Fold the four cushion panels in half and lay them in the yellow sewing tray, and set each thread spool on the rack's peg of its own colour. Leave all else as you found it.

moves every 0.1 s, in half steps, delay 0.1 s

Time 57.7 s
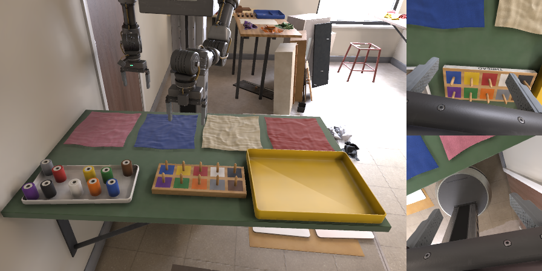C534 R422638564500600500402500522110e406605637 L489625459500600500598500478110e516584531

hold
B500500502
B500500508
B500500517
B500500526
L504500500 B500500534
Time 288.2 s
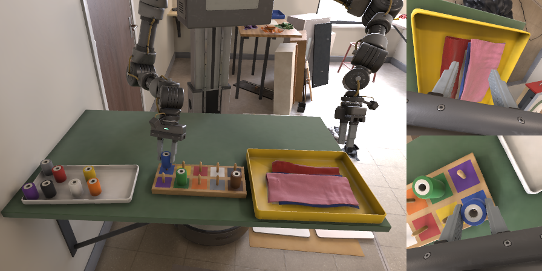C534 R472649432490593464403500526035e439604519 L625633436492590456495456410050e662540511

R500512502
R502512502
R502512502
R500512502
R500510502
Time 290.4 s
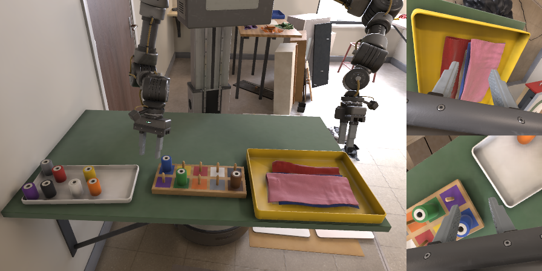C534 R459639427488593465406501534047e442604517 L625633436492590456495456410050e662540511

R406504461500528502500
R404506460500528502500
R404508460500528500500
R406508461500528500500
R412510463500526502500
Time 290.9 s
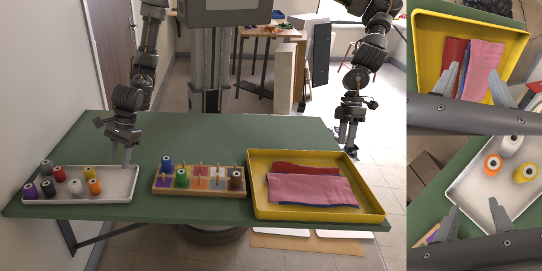C534 R433641416479593470418500557047e444604509 L625633436492590456495456410050e662540511

R421518468500520502500
R431526472500514502500
R450526480
R465522486498504500500
R483512494
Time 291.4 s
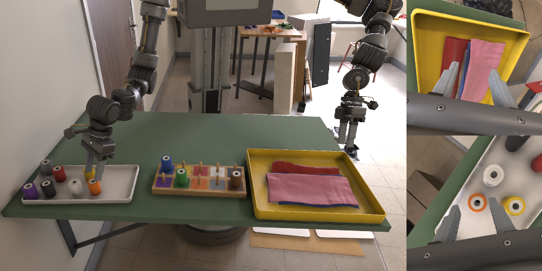C534 R416646409475593473426500568047e445602499 L625633436492590456495456410050e662540511

R494504497
hold
hold
R500508500
R500516500500500502500
R500524502
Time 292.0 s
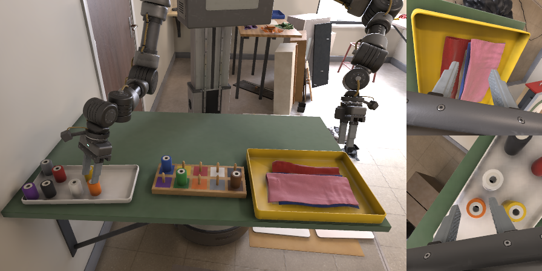C534 R415648408475593473427500568047e446601498 L625633436492590456495456410050e662540511

R500528502
R500532502
R500530500
R500526500
R500520500
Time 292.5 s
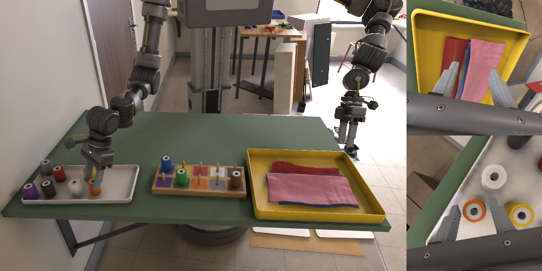C534 R415655409474593473427500568047e448602498 L625633436492590456495456410050e662540511

R500512500
hold
hold
R500500500500498500497
hold
hold
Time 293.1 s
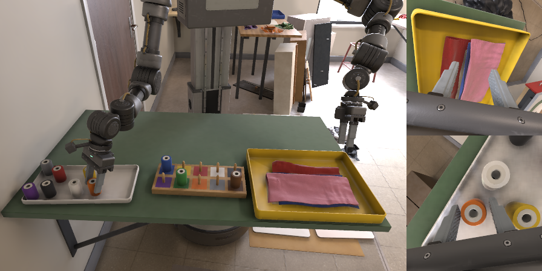C534 R415658408474593473427500568047e449602498 L625633436492590456495456410050e662540511

R500500500500500500497
hold
R500500500500500500497
hold
R500498500500500500497
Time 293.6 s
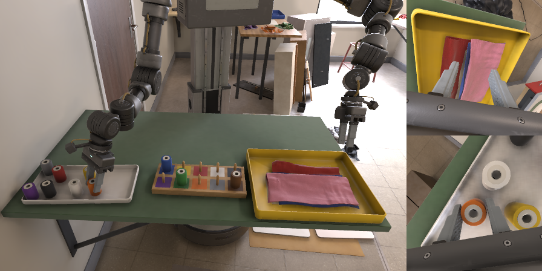C534 R415658408474593473426500568038e449602498 L625633436492590456495456410050e662540511

hold
R500498500500500500497
hold
R500500500
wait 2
R500486500
R500472500
R500454502500502500500
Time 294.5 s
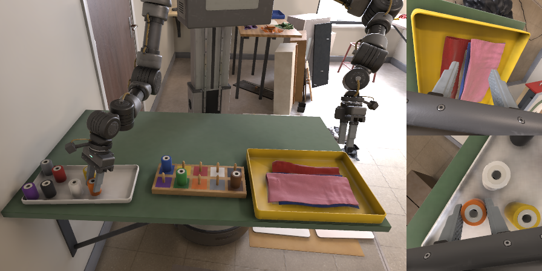C534 R415658408474593473426500568035e449602498 L625633436492590456495456410050e662540511

R502444502
R506434501500498500500
R514430502500496500500
R542434503500490500500
R568446504500484500500
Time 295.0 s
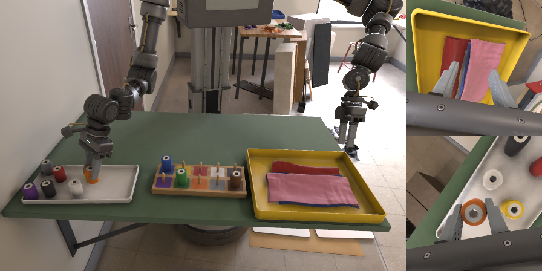C534 R416643409475593472426500567035e444601499 L625633436492590456495456410050e662540511

R584470506500480500500
R588490505500478500500
R592500505502476500500
R594502505500474500500
R596502505500474498500
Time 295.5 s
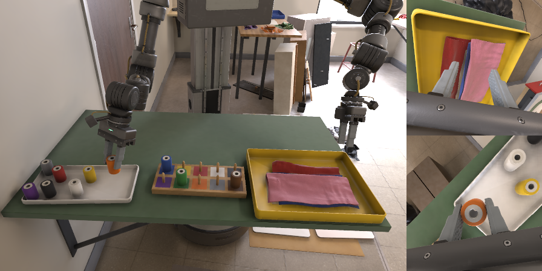C534 R436635410479593468416499554035e443602502 L625633436492590456495456410050e662540511

R600500506500476498500
R602498506500476500500
R602500506500476500500
R602500506500474500500
R604500506500474498500
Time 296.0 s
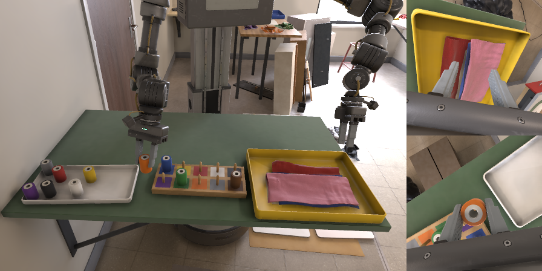C534 R461636411486593465406499534035e446603502 L625633436492590456495456410050e662540511

R602500506500476498500
R600500506500476498500
R596500507500476500500
R588500507500478500500
R574508505500482500500
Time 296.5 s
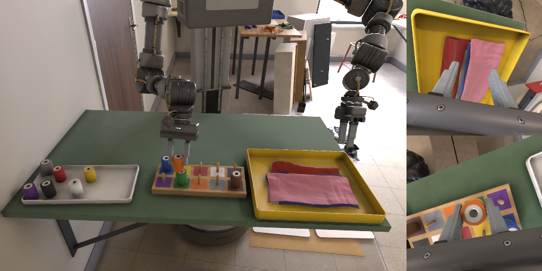C534 R486636413494593463401499514035e453603499 L625633436492590456495456410050e662540511

R560514503500486498500
R544516505500490498500
R530514504500494500500
R516508502
hold
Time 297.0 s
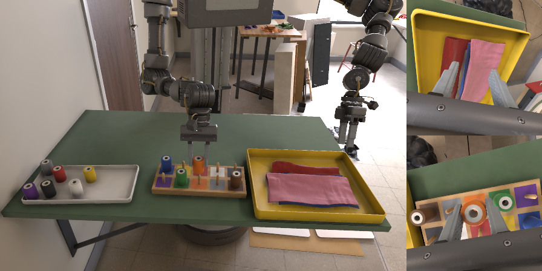C534 R501639414498593462400499502035e458603497 L625633436492590456495456410050e662540511

hold
hold
R500504502
R500506502
R498510502
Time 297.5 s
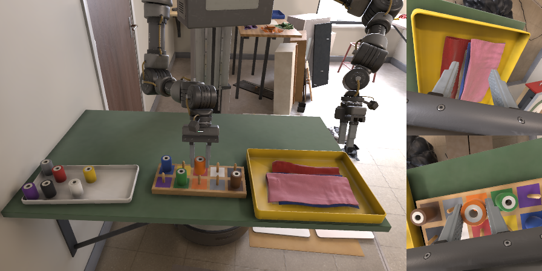C534 R501640414498593463400499502035e458603497 L625633436492590456495456410050e662540511

R498510502
R500512502
R500512502
R500512500
R500512500
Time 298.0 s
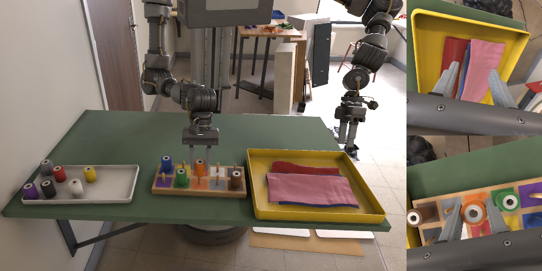C534 R501643414498593463400499502035e459603498 L625633436492590456495456410050e662540511

R500512500
R498512502
R500512502
R500512500
R500512500
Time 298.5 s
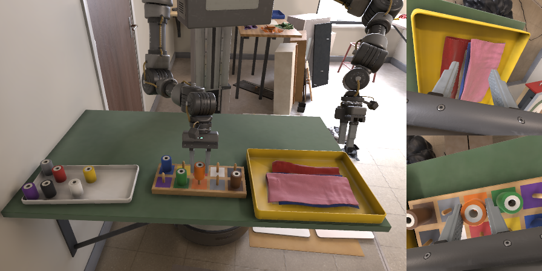C534 R501646414498593462400499502035e459603499 L625633436492590456495456410050e662540511

R500510500
R500510500
R500512500
R500512502
R500512502
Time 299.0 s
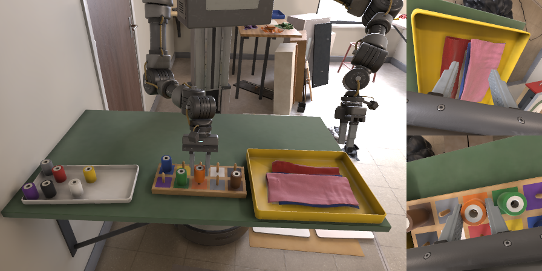C534 R501649414498593462400499502035e460604500 L625633436492590456495456410050e662540511

R500512500
R500512500
R500510500
R500512502
R500510500
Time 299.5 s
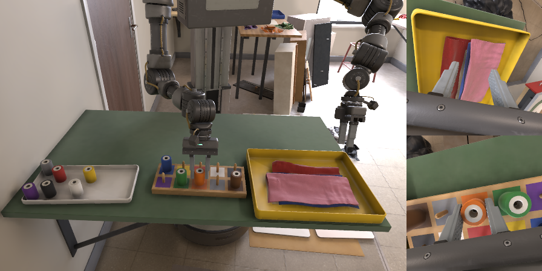C534 R501652414498593462400499502035e461604500 L625633436492590456495456410050e662540511

hold
hold
R500502502500500500512
hold
hold
R500500500
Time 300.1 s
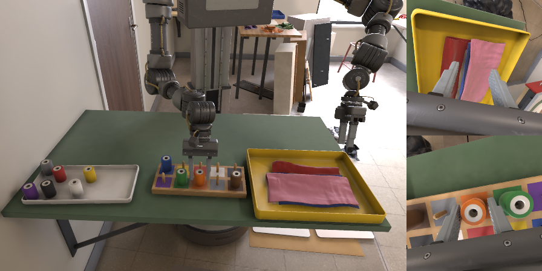C534 R501653415499593462400499502047e461604501 L625633436492590456495456410050e662540511

hold
hold
R500484500
R500466500
R498452500
R490448501
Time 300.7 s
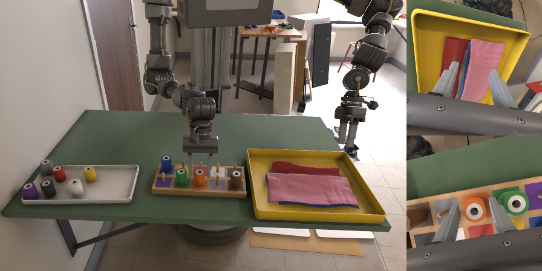C534 R501649415498593462400499502047e460604500 L625633436492590456495456410050e662540511

R459450503500504498500
R423460507500510498500
R400478510502514498500
R396492510502516500500
R394500509500516500500
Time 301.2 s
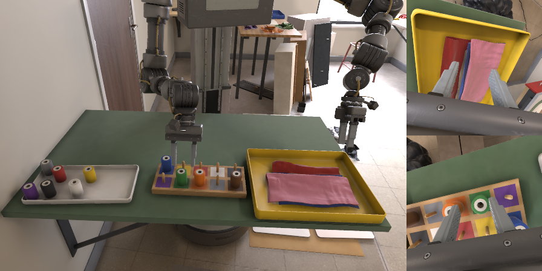C534 R488639416498593463400500507047e455604503 L625633436492590456495456410050e662540511

R392502509500516502500
R390504511500518502500
R390502509500518502500
R388502509500518500500
R388504511500518500500
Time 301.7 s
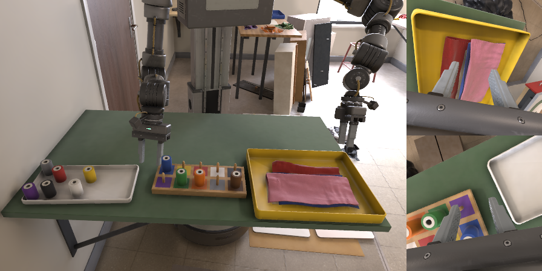C534 R458640418492593464403500523047e452606512 L625633436492590456495456410050e662540511

R390504511500516500500
R390504511500516502500
R392504509500518502500
R392506507500518502500
R396506508500516502500
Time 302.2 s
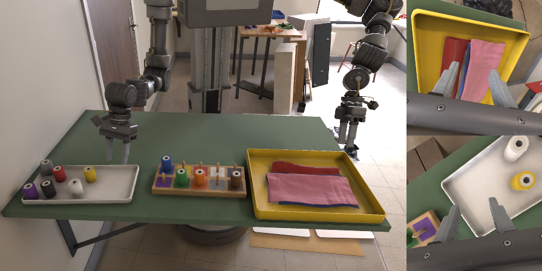C534 R431641421487593465407501537047e456606514 L625633436492590456495456410050e662540511

R402508508500514500500
R418516508500512500500
R435526506500510502500
R451528504
R465520504500504502500
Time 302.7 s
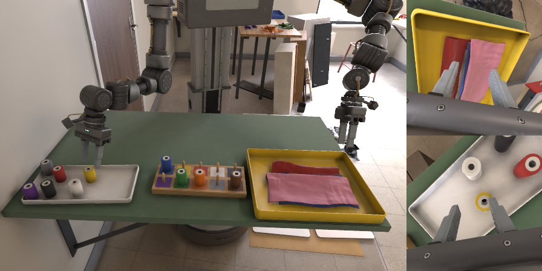C534 R410645423483593467412500547047e457606508 L625633436492590456495456410050e662540511

R482512502
R494504501500502500500
R500500500
hold
hold
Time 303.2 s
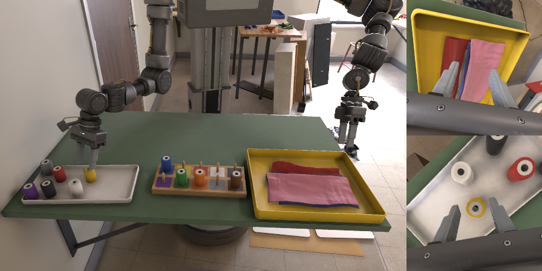C534 R406647423482593467412500548047e457605507 L625633436492590456495456410050e662540511

R500508500
R500516500
R500524500
R500528498
R500532500
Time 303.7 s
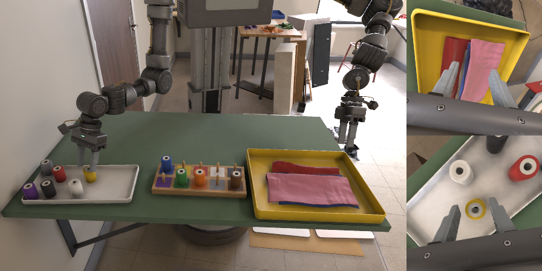C534 R406651423482593467412500548047e457605507 L625633436492590456495456410050e662540511

R500530500
R500526500
R500520500
R500512500
hold
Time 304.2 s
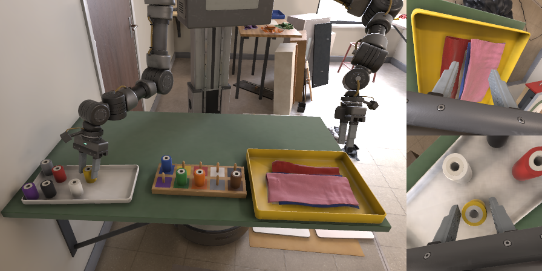C534 R406657423482593467412500548047e458605506 L625633436492590456495456410050e662540511

hold
hold
R500498500500500500497
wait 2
R500500502500500500497
hold
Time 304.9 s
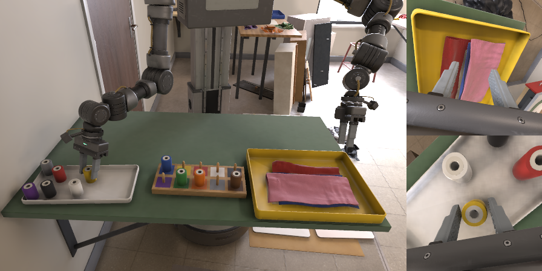C534 R406657423482593467412500548041e458605506 L625633436492590456495456410050e662540511

R500500500500500500497
R500500500
R500500500500500500497
hold
R500500500500500500497
